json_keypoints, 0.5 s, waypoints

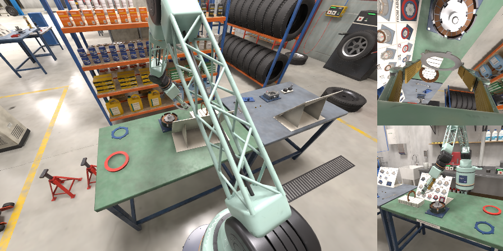R 922 -122 1045, 15 -50 -86, 98 18 6, 127. Base. Camera 56 179 1712, 66 -27 -71, -38 -93 0
{"arm": {"points": [904.3, -62.7, 1148.1, 849.7, -135.6, 1040.9, 993.7, -108.8, 1049.8]}, "base": [0.0, 0.0, 0.000]}

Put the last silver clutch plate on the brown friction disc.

{"arm": {"points": [910.7, 72.6, 1074.9, 859.9, -29.5, 995.4, 997.7, -2.2, 996.4]}}
